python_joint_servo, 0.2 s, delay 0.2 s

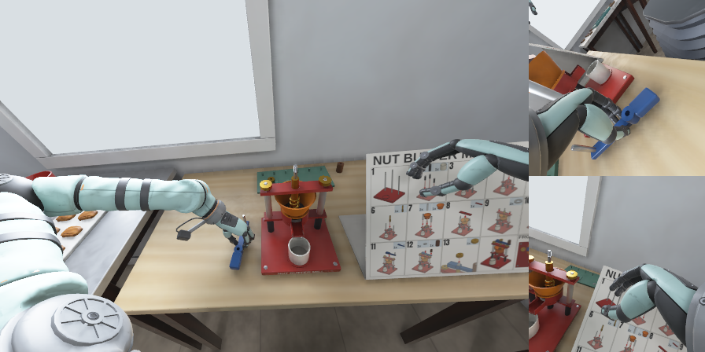R joints 91 75 -53 123 99 -61 83, 486 -71 1108, -1 51 -86, 93 32 18, 26, tips 13 20 105, 20 59 105, 6 59 105. L joints 36 100 -44 131 121 -43 -30, 365 267 861, 0 0 -100, -32 95 0, 12, tips 13 -26 104, 18 -51 105, 3 -51 105. Torso joints 193. Base. Head 28 29. Camera 174 44 1324, 66 41 -63, 46 -88 -9
right.servo_j([1.592, 1.302, -0.926, 2.140, 1.730, -1.062, 1.453])
right.gripper.move(0.026)
right.move_thumb(0.013, 0.020, 0.105)
right.move_index(0.020, 0.059, 0.105)
right.move_middle(0.006, 0.059, 0.105)
left.servo_j([0.623, 1.740, -0.761, 2.278, 2.105, -0.747, -0.519])
left.gripper.move(0.012)
left.move_thumb(0.013, -0.026, 0.104)
left.move_index(0.018, -0.051, 0.105)
left.move_middle(0.003, -0.051, 0.105)
torso.move(0.193)
base.move(0.000, 0.000, 0.000)
head.move(0.489, 0.511)

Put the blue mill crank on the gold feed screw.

right.servo_j([1.592, 1.301, -0.926, 2.140, 1.729, -1.062, 1.453])
right.move_middle(0.006, 0.058, 0.105)
left.servo_j([0.644, 1.777, -0.734, 2.289, 2.171, -0.772, -0.521])
left.gripper.move(0.000)
left.move_thumb(0.016, -0.050, 0.094)
left.move_index(0.017, -0.035, 0.099)
left.move_middle(0.004, -0.043, 0.101)
head.move(0.488, 0.512)
